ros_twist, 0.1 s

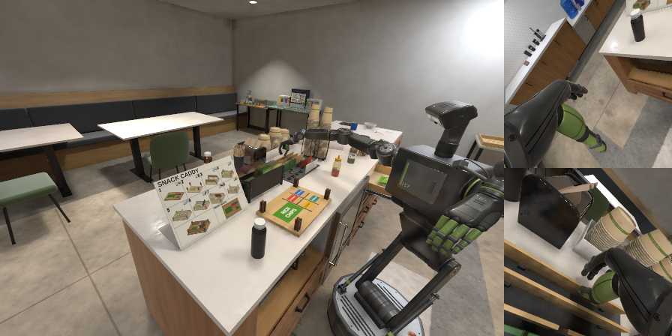R 308 -864 293, 6 -9 -99, 50 -86 11, 18, tips 15 30 125, 24 64 126, 6 63 126, -10 41 66, -21 39 60. L 419 287 503, 0 1 -100, -100 1 0, 96, tips 15 12 123, 21 -106 124, 4 -106 125, -13 -107 122, -28 -104 102. Base. Camera 1055 518 888, -30 -85 -43, -95 32 4

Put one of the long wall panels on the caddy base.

right_twist: {linear: {x: 0.010, y: 0.007, z: -0.074}, angular: {x: 0.01, y: 0.00, z: 0.08}}
right_gripper: {position: 0.018}
right_thumb: {thumb_x: 0.000, thumb_y: 0.000, thumb_z: 0.000}
right_index: {index_x: 0.000, index_y: 0.000, index_z: 0.000}
right_middle: {middle_x: 0.000, middle_y: 0.000, middle_z: 0.000}
right_ring: {ring_x: 0.000, ring_y: 0.000, ring_z: 0.000}
right_little: {little_x: 0.000, little_y: 0.000, little_z: 0.000}
left_twist: {linear: {x: 0.000, y: 0.000, z: 0.000}, angular: {x: 0.00, y: 0.00, z: 0.00}}
left_gripper: {position: 0.096}
left_thumb: {thumb_x: 0.000, thumb_y: 0.000, thumb_z: 0.000}
left_index: {index_x: 0.000, index_y: 0.000, index_z: 0.000}
left_middle: {middle_x: 0.000, middle_y: 0.000, middle_z: 0.000}
left_ring: {ring_x: 0.000, ring_y: 0.000, ring_z: 0.000}
left_little: {little_x: 0.000, little_y: 0.000, little_z: 0.000}
cmd_vel: {linear: {x: 0.000, y: 0.000}, angular: {z: 0.00}}
